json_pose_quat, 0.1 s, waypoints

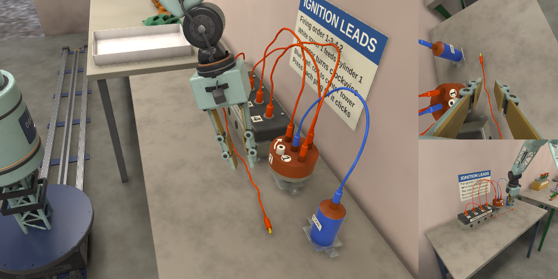R 779 -562 139, 21 -29 -93, -86 41 -32, 34. Camera 539 -1132 712, 20 74 -64, 97 -26 0
{"arm": {"position": [0.779, -0.562, 0.139], "rotation": [0.013, -0.514, 0.838, -0.181], "gripper": 0.034}}

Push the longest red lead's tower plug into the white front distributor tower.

{"arm": {"position": [0.806, -0.621, 0.128], "rotation": [-0.068, -0.586, 0.789, -0.173]}}
